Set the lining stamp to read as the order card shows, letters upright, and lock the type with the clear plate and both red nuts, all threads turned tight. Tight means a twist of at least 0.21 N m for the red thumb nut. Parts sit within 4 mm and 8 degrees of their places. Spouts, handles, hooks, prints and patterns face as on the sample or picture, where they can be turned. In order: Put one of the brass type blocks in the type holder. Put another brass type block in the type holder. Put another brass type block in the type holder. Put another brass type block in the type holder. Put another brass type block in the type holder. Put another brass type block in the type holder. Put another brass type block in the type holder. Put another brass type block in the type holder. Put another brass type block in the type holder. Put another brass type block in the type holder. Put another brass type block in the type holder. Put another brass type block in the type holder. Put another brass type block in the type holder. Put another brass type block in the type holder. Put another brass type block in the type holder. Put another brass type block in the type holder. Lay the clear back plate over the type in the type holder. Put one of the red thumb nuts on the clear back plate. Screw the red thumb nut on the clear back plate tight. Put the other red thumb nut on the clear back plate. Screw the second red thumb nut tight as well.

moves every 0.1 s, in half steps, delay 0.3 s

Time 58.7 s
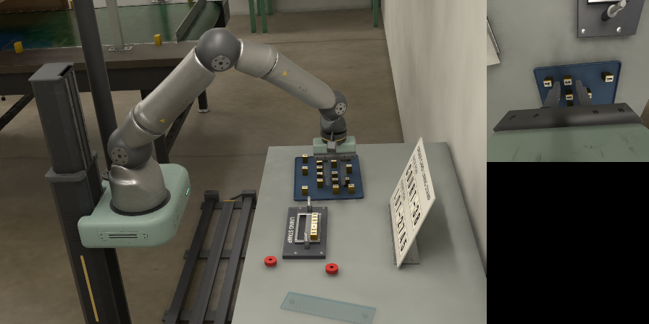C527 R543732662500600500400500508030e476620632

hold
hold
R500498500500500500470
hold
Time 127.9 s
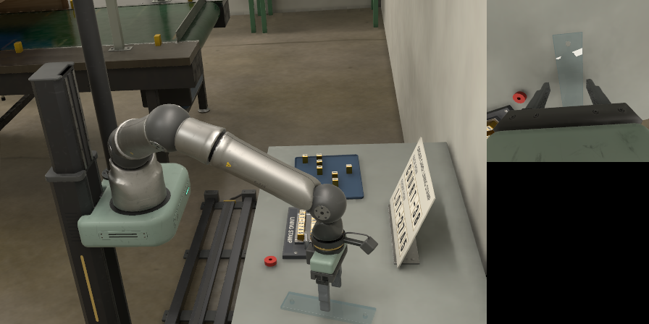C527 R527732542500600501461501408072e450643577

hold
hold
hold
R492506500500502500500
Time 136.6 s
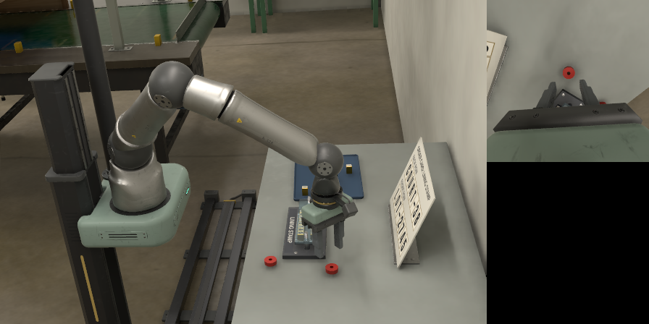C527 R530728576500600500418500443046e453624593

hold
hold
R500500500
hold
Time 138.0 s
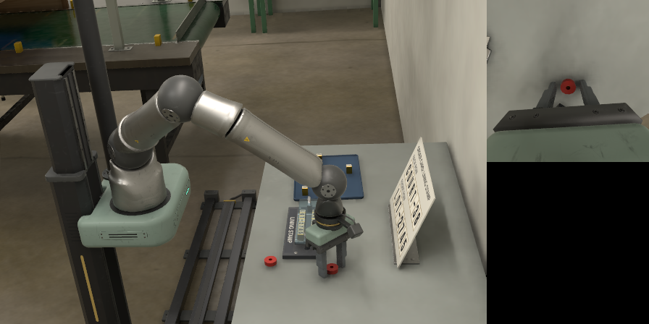C527 R531739574500600500420500440046e457631589

R500500500
hold
hold
hold
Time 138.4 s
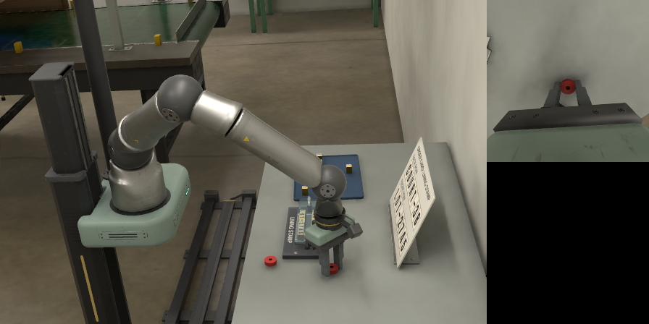C527 R531739574500600500420500440028e457631589

hold
R500482500
R499462501500496500500e486486502
R497448506500482500500e477480502
R494444511500468500500e476476506
R490444521500464500500e473472509
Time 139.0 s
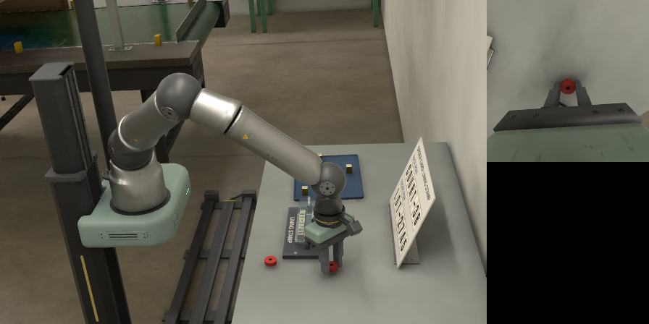C527 R531737574500600500420500440028e456630590

R484452529500462500500
R476464539501462501500
R473474547501462501500
R472484549500462500500
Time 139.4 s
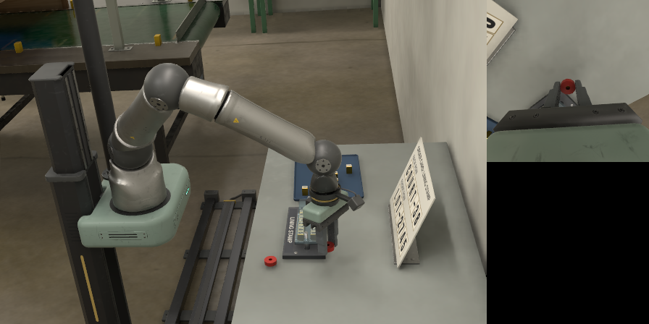C527 R529724578501600500436500423028e450624591

R470494550500464500500
R472506549500470500500
R476512545500478500500
R484516526501488501500e494498497
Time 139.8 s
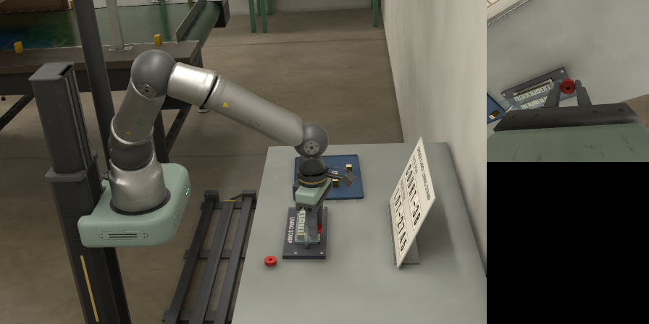C527 R523719588500600500462500408028e444618595

R493514510e500506492
R499510501
hold
hold
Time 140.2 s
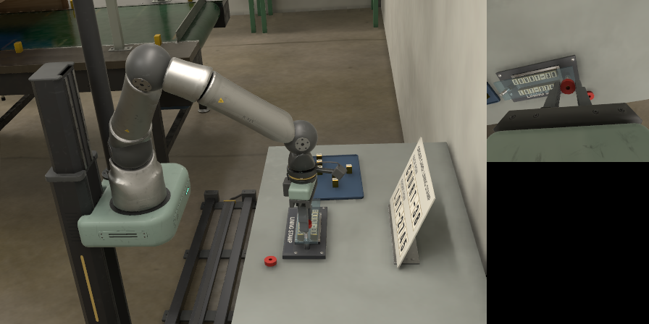C527 R518721596500600500475500403028e441615597

hold
R500502500
R500506500
R501510501
R501512501
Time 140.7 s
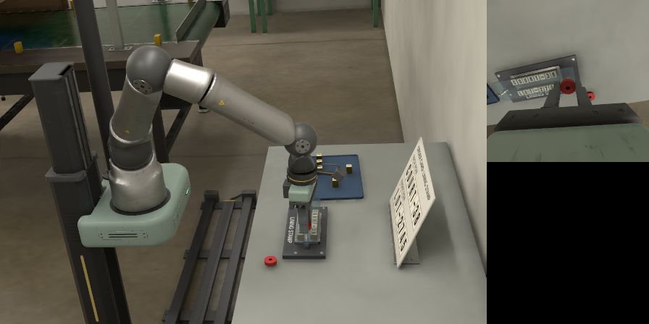C527 R518722596500600500475500403028e442615596

R500516500
R500520500
R500514500500500500500
hold
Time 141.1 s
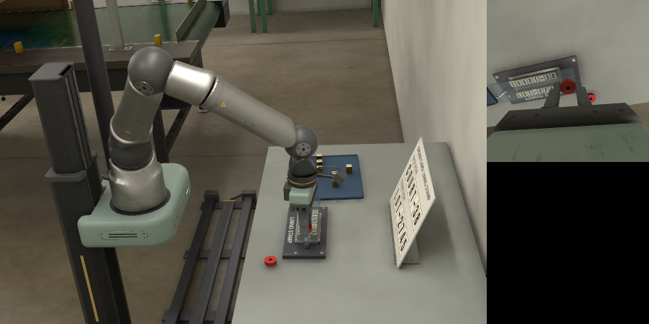C527 R519724596500600500475500403028e443616596

hold
R500502500500540500500
R500502500500582500500e512486524
R500502500500596500500
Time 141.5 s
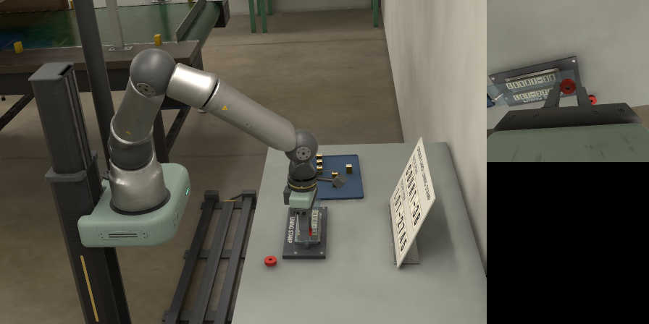C527 R518727596500600500475500403028e444617595

R500502500500596500500
R500502500500594500500e515486530
R500502500500594500500
R500502500500596500500
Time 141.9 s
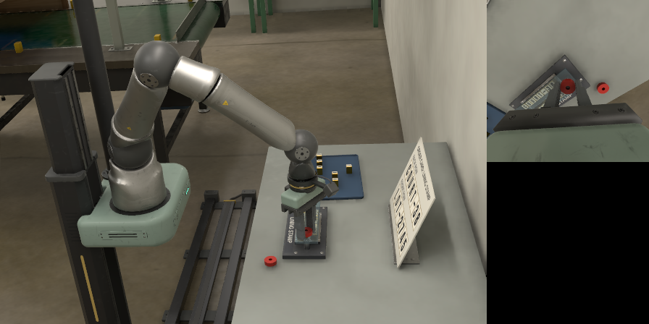C527 R518727596500600500426500433028e446614600

R500502500500596500500e513490529
R500502500500596500500
R500502500500596500500
R500502500499594501500e513494526
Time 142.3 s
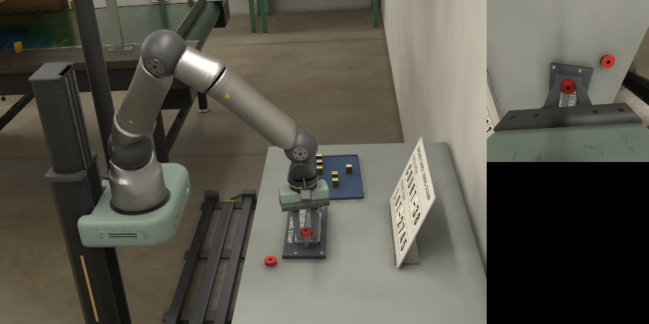C527 R518727596500600500400500500028e449611607

R500502500500594500500
R500502500500594500500
R500500500500588500500
R500500500500554500500
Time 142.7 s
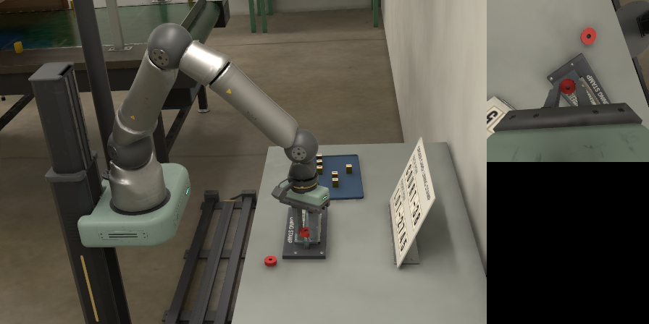C527 R519727596500600500426500567028e452609613

R500500500500518500500
hold
hold
R500500500500540500500e504500504
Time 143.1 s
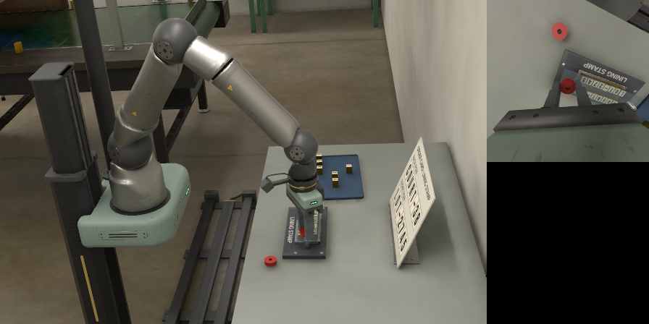C527 R519727596500600500468500595028e454608618

R500500500500572500500
R500500500500550500500
R499500501500516500500
hold
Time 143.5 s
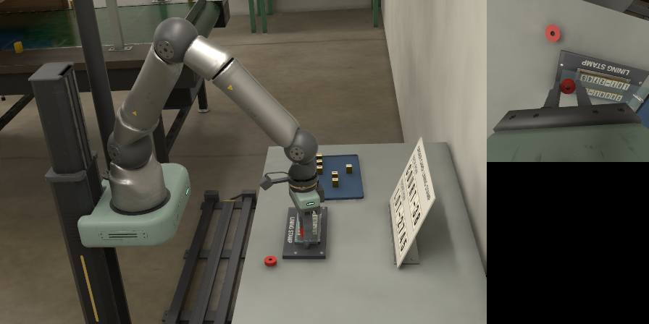C527 R519727596500600500489500599028e455608619

hold
R499500501501498501510
R499500501501490501509
R500500500500452500500
R500502500500412500500
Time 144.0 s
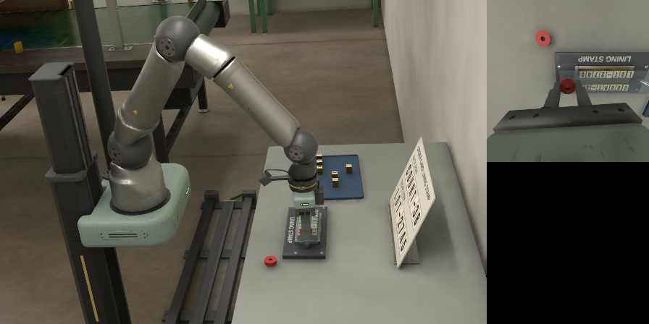C527 R519727596500600500504500600028e455608621

R500502500500394500500e485506467
R500500500500392500500
R499498499500394500500
R500500500500392500500e484508468
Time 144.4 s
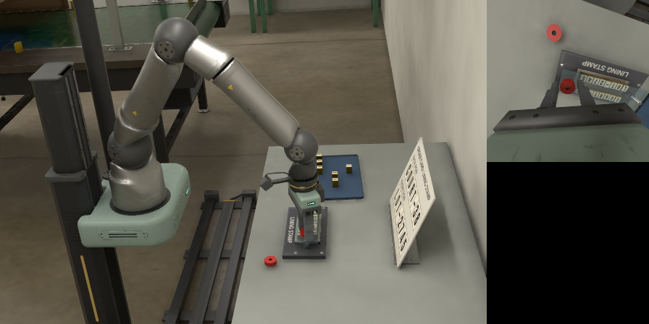C527 R518727596500600500468500595037e455608618

R500500500500392500500
R500500500500394500500
R501500501500394500500e484514463
R500502500501392501500
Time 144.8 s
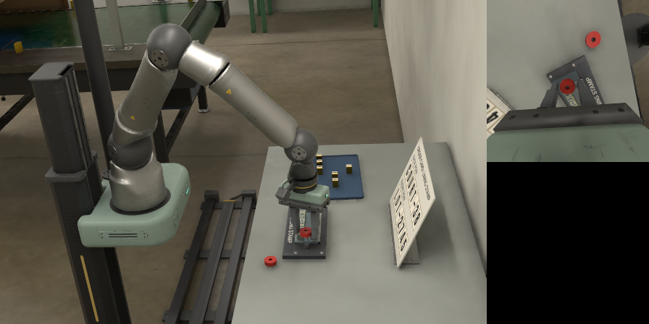C527 R518727596500600500408500540037e451610611

R500500497501394501500
R500500500500394500500
R500500500501392499500e483520461
R500500500500392500500
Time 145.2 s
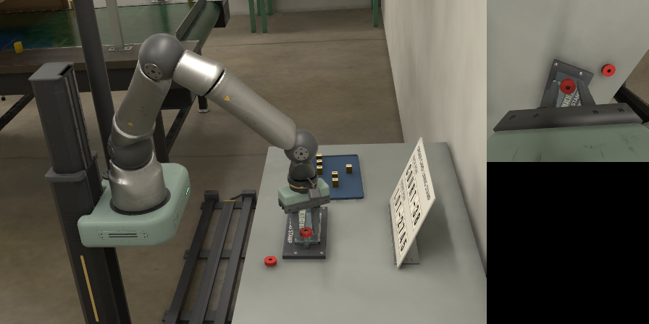C527 R518727596500600499405500468037e447613603

R501500499500394500500e484526460
R500500503500394500500
R500500500500394500500
R500500500500392500500e485532461
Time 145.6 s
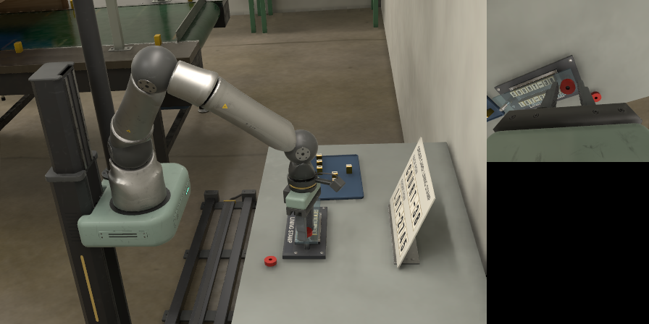C527 R518727595500600500469500405037e444616596

R500502500500392500500
R499502499500394500500e487536463
R500500500500394500500
R500500500500394500500e490536466
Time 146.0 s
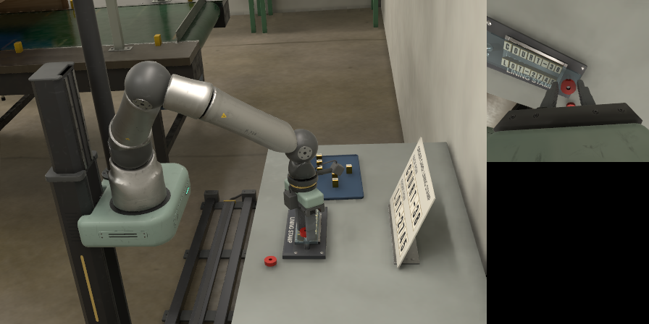C527 R519727596500600500549500413037e440623587

R501500501500392500500
R500502500500392500500
R500500500500394500500e491538473
R499500501500394500500
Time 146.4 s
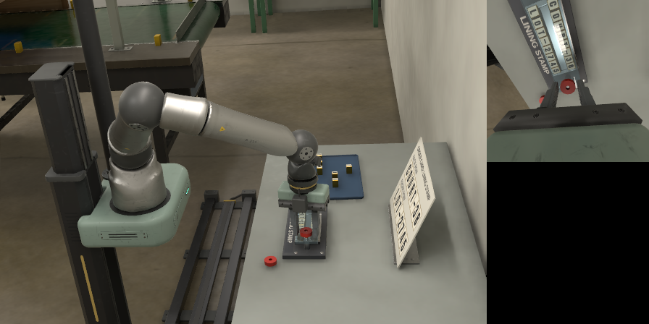C527 R518727596500600500597500477037e438631579

R500500500500392500500e494538476
R500500500500392500500
R500502500500394500500e496538479
R500500500500398500500
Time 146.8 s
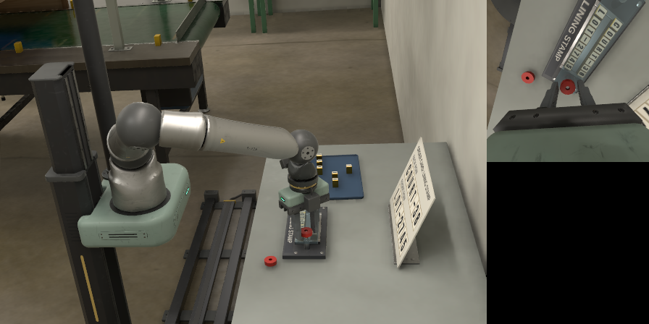C527 R518727596500600500582500557037e436639573

R500500500500426500500
R500500500500458500500
R500500500500472500500
R500500500500474500500e499514493
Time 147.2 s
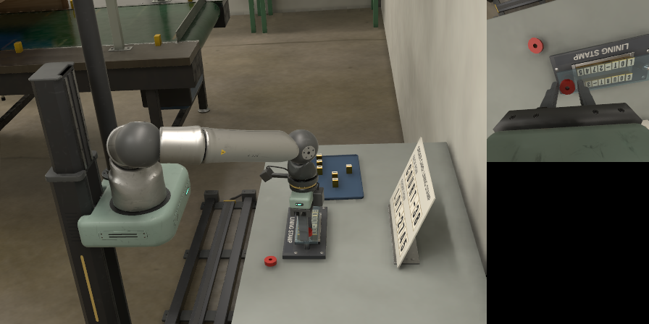C527 R518727596500600500524500597037e435647569

R500500500500472500500
R500502500500474500500
R500502503500472500500e499550482
R500500500500476500500e498600466
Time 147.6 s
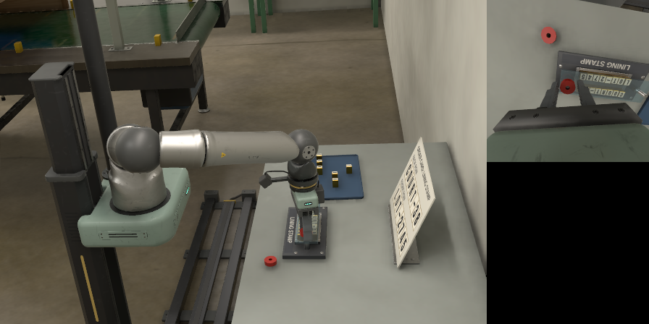C527 R518727596500600500487500599037e435649567

Re501576477
R500500500500498500500
hold
R500500500
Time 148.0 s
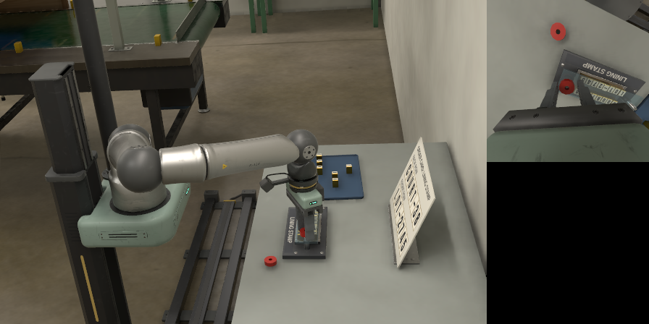C527 R518727596500600500469500595037e434661563

R500500500500514500463
R500500500500554500500e500488503
R500500500500592500500
R500500500500606500500e501476507
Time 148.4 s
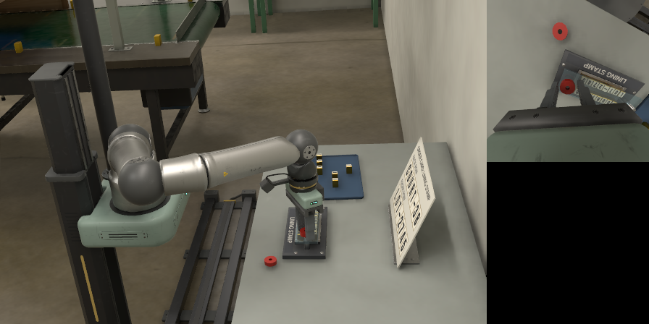C527 R518727596500600500466500594037e434664562

R500500500500608500500
R499500501500608500500e500474508
R499500501500608500500
R499500501500608500500e501472510
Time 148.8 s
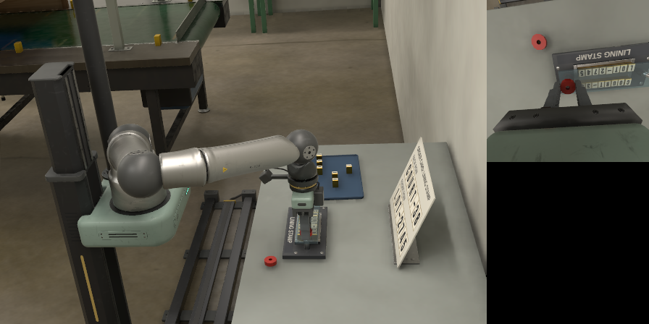C527 R519727596500600500525500597028e434660564

R499500501500608500500
R500500500501608501500e503472511
R500500500501608501500
R500500500500606500500e502470514
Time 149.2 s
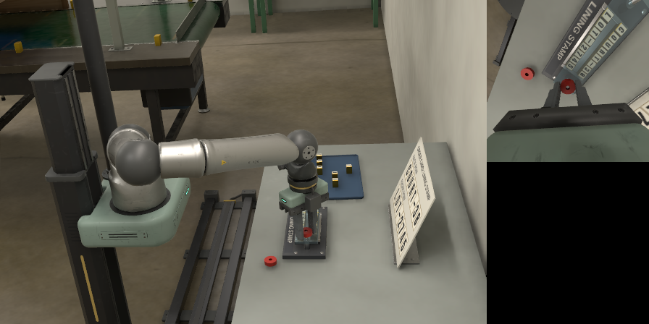C527 R518727596500600500589500546028e434654566

R500500500499606501500
R500500500500608500500e505464520
R500500500500608500500
R500500500500608500500e507466521
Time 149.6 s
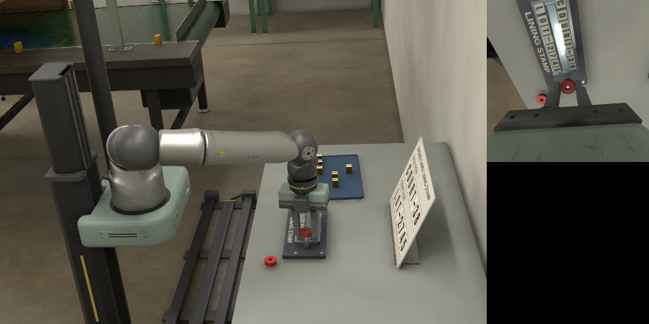C527 R518727596500600500594500466028e435647569

R500500500500608500500
R500498500500608500500e508466526
R500498500499608501500
R500498500500608500500e511464529
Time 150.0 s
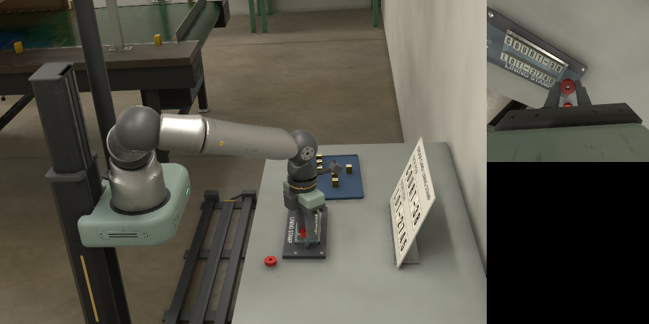C527 R518727596500600500547500412028e436639573

R500498500500606500500
R500498500500606500500e512466533
R500498500500608500500
R500498500500608500500e513468534
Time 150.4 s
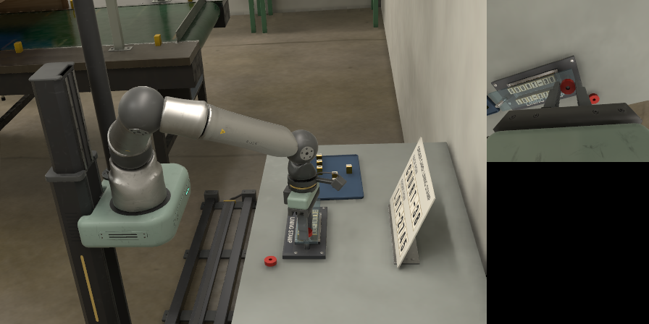C527 R518727596500600500457500410028e438631579

R500498500500608500500
R500498500500608500500e515472536
R500498500500608500500
R500498500500608500500e515474539
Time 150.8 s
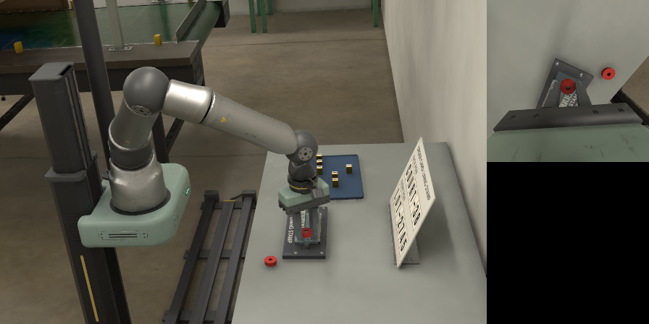C527 R518727596500600500408500461028e441623587

R500498500499608501500
R500498500499606501500e516480537
R499498501500606500500
R499500501500608500500e529470566
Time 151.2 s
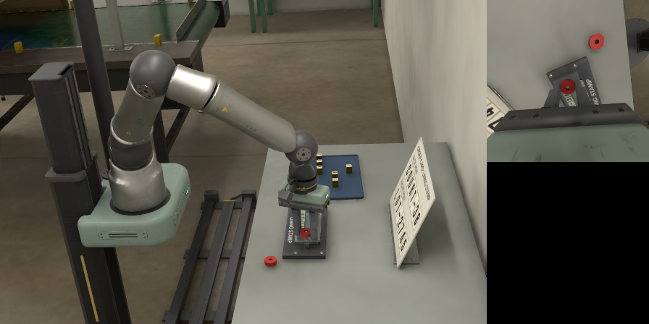C527 R519727596500600500414500552028e444617595

R499498501499594501500e538470577
R501498501500552500500
hold
hold
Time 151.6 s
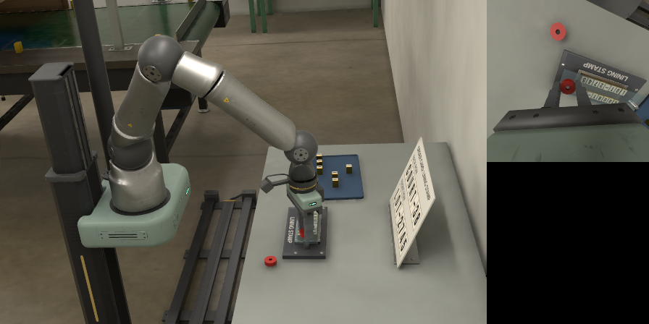C527 R518727596500600500481500598028e449612606

hold
R500498500500498500510e504498510
R500500500500488500500e507496513
R500502500500452500500e507498513
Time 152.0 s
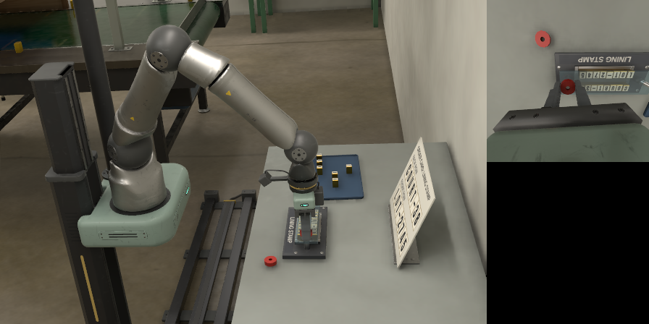C527 R518727596500600500504500600027e451610611

R500502500500416500500
R499500501500400500500
R499500499500396500500
R500502500500396500500
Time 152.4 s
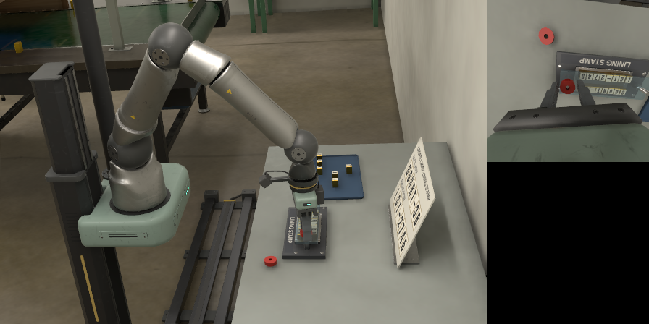C527 R519727596500600500487500599037e452609614

R500500500500396500500e485512464
R500500500500396500500
R500500500500396500500
R500500500500396500500e484518463
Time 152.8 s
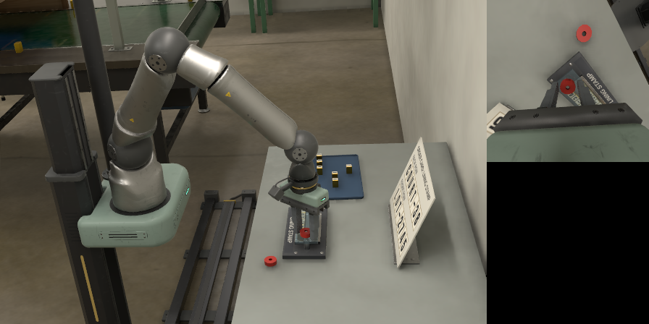C527 R519727596500600500420500560037e450611609

R499500499501396501500
R500500500500398500500
R501500501500398500500e485522464
R500500500500396500500
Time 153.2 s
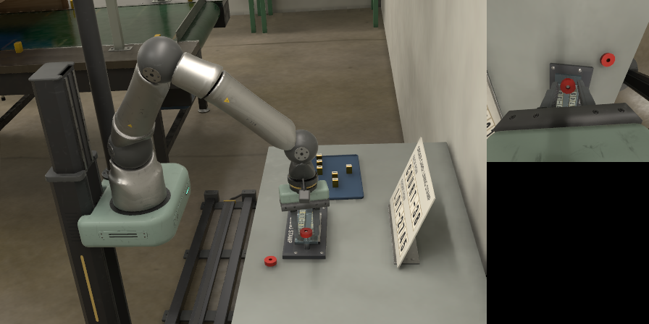C527 R518727596500600500401500484037e446614601

R500502497500396500500e484526460
R499500501500396500500
R500500500500398500500e485530464
R501500501500398500500
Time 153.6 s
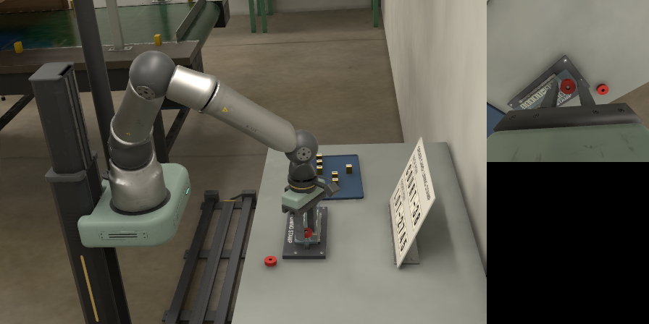C527 R518727596500600500435500424037e443618593

R500500500500396500500
R500500500500396500500e488534464
R500502500500396500500
R500502500500398500500e491538470
